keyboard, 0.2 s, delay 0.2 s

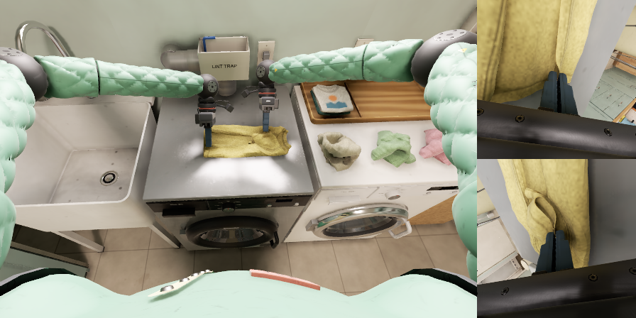R 108 683 597, 0 77 -64, 0 64 77, 2. L -114 695 530, 1 77 -64, 0 -64 -77, 2. Base. Head 0 56. Camera 722, 0 83 55, 100 0 0

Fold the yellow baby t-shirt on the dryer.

R> w3 x2 L> f1 w6 x2
